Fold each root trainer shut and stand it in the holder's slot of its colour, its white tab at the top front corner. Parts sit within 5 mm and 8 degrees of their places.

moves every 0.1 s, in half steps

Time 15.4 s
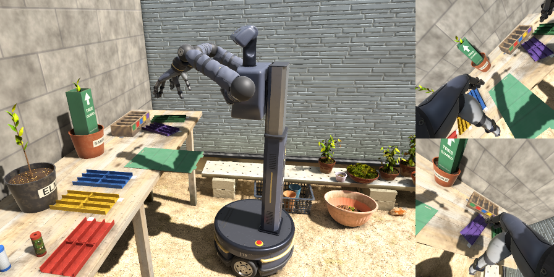C523 R462596671500600500408500538096t515488623i521606624m504606625r487607622l472604602e507552739 L457585585500600500592500462096t515512623i521394624m504394625r487393622l472396602e534566525

hold
Rm500498500
Ri498500500m500481499r500489501l500498501
Ri496500500m500456485r500458494l502476507
Ri495500500m502444462r502436467l506446496
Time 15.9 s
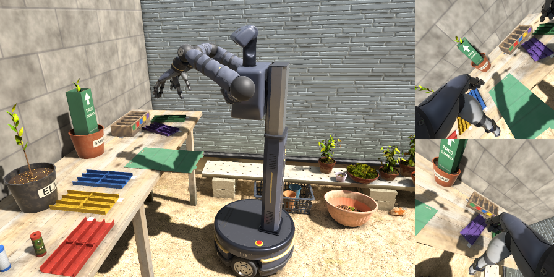C523 R462595671500600500408500538087t515488623i518605624m504574618r487579621l473591608e507552739 L457585585500600500592500462096t515512623i521394624m504394625r487393622l472396602e534566525

Rm502457456r503448447l507438468
Ri498500500m502481468r502476454l504461454
Rm501495486r501496475l502487462
Rm500499493r500500493l500501484
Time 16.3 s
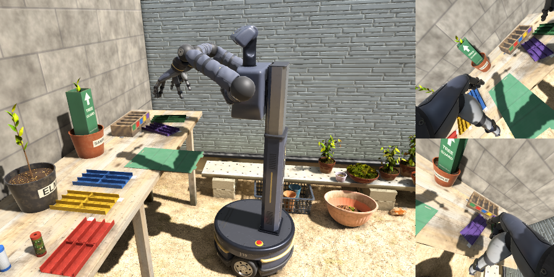C523 R462595671500600500408500538071t515488623i516605624m506544579r490540570l478539566e507552739 L457585585500600500592500462096t515512623i521394624m504394625r487393622l472396602e534566525

Rt500501500i499499500m500500495r500500496l501500495
R496512509484508490500t500504501i500496501l501500497
R492530527458518476500t500518504i500482504m500500497r500500497l501500497
R487542540440528465500t500507502i500494502m500500499r500500499l500500499
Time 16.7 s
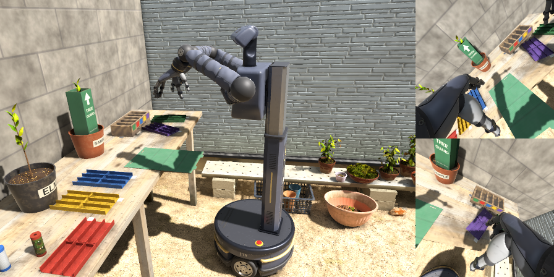C523 R461599673510597480412518544057t515497625i515595627m506544574r490540565l479539559e507557744 L457585584500600500592500462096t515512623i521394624m504394625r487393622l472396602e534566525

R485544546435532462500t500499500i500503500r500500501
R488542544435532462500m500500501
R490540541437534463500
R490540541438536465500
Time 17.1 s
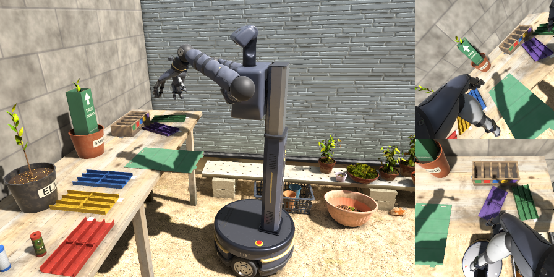C523 R459607680523571434435562544064t515492624i515600626m506543574r490540566l478539560e512577761 L457585585500600500592500462096t515512623i521394624m504394625r487393622l472396602e534566525

R490540541438536465500
R490538543438538465500
R490536545440540467500
R492536541439542469500
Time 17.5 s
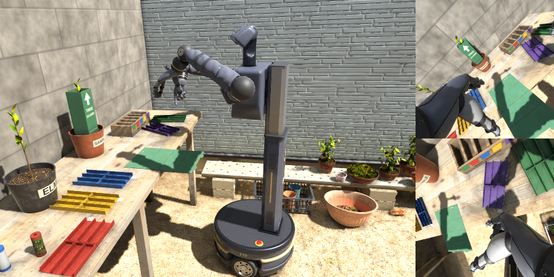C523 R456614688511529405464590523065t515492624i515600625m506543574r490540566l478539560e523596772 L457585585500600500592500462096t515512623i521394624m504394625r487393622l472396602e534566525

R493534537439542469500
R494532534439542469500
R493530529439542469500
R495528523439542471500
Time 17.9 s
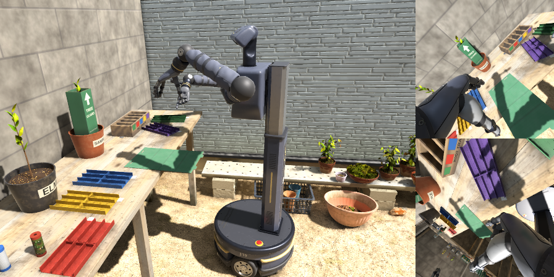C523 R454618694485490402485599492065t515492624i515600625m506543574r490540566l478539560e537613777 L457585585500600500592500462096t515512623i521394624m504394625r487393622l472396602e534566525

R493524519439542471500
R495520511439544471500
R495514505439544471500e559554495
R496510499439544471500e552552490
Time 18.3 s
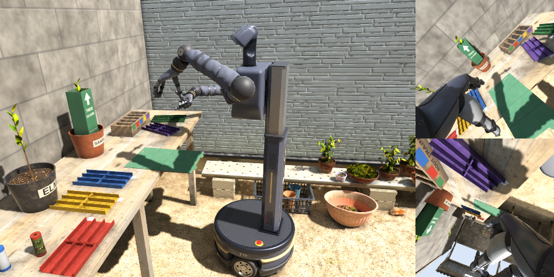C523 R451621698447453430496584447065t515492624i515600625m506543574r490540566l478539560e550626777 L457585585500600500592500462096t515512623i521394624m504394625r487393622l472396602e534566525

R495508495439544471500e543552483
R496506491439542469500e536550480
R496502491440542467500
R496502493442542466500
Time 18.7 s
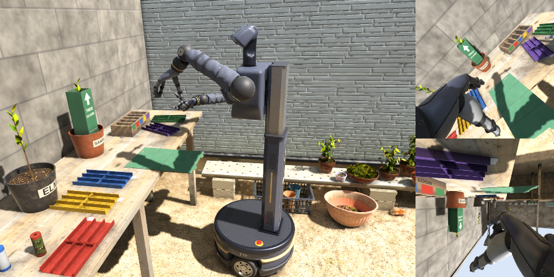C523 R449622698419447475490554417065t515492624i515600625m506543574r490540566l478539560e558636773 L457585585500600500592500462096t515512623i521394624m504394625r487393622l472396602e534566525

R495506495443542462500
R492510498444540458500
R491516502446540457500
R486522505449540453500
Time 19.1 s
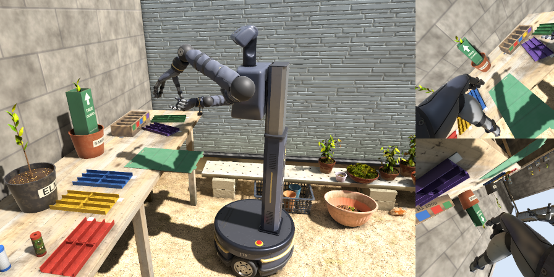C523 R447626700406473519475523406065t515492624i515600625m506543574r490540566l478539560e555640770 L457585585500600500592500462096t515512623i521394624m504394625r487393622l472396602e534566525

R481530512453538448500
R471536518455536444500
R461544526456536442500
R451548532456534441500
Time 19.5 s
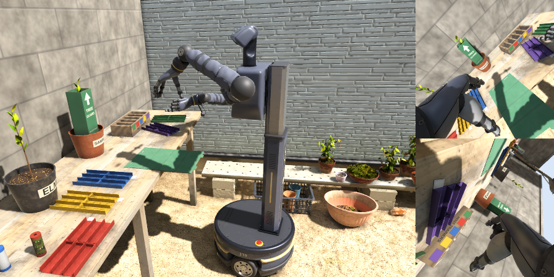C523 R440636705413522545455505411065t515492624i515600625m506543574r490540566l478539560e544640764 L457585585500600500592500462096t515512623i521394624m504394625r487393622l472396602e534566525

R445548534457532439500
R444546530457526437500
R447540523455522438500
R464526512463514454500
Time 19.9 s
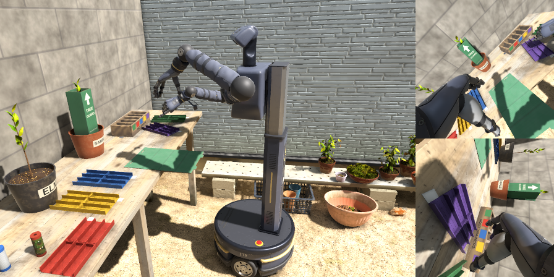C523 R430647711443570543440501420065t515492624i515600625m506543574r490540566l478539560e530635760 L457585585500600500592500462096t515512623i521394624m504394625r487393622l472396602e534566525

R487510503482506479500
R500502500495500495500
hold
hold
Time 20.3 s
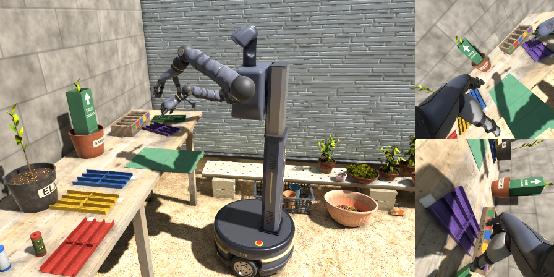C523 R429648711447575540440500420065t515492624i515600625m506543574r490540566l478539560e528633759 L457585585500600500592500462096t515512623i521394624m504394625r487393622l472396602e534566525

hold
B505500500
B518500500
B534500500
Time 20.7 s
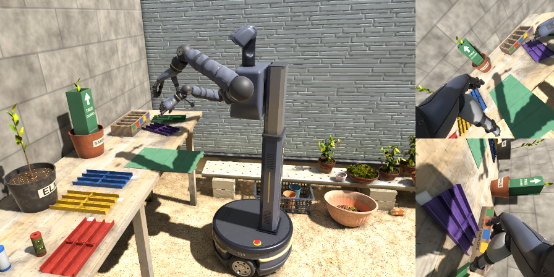C523 R426647712446574540440500420065t515492624i515600625m506543574r490540566l478539560e525633760 L455584586499600500592501462096t515512623i521394624m504394625r487393622l472396602e532566526

B545500500
B548500499
B543500499
B530500500
